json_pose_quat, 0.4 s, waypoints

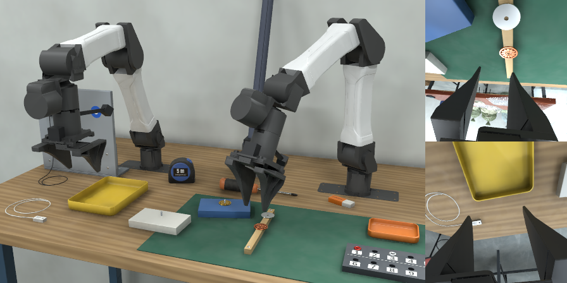R 396 -295 916, 0 0 -100, 0 100 0, 75. L 359 110 863, 46 -17 -87, 32 95 -1, 44. Camera 1274 357 1277, -90 -34 -28, -35 94 -1
{"right": {"position": [0.396, -0.295, 0.916], "rotation": [0.002, 0.002, -1.000, -0.001], "gripper": 0.075}, "left": {"position": [0.359, 0.110, 0.863], "rotation": [0.249, 0.155, 0.955, -0.047], "gripper": 0.044}}

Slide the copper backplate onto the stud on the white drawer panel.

{"left": {"position": [0.365, 0.119, 0.852], "rotation": [0.247, 0.136, 0.959, -0.041]}}
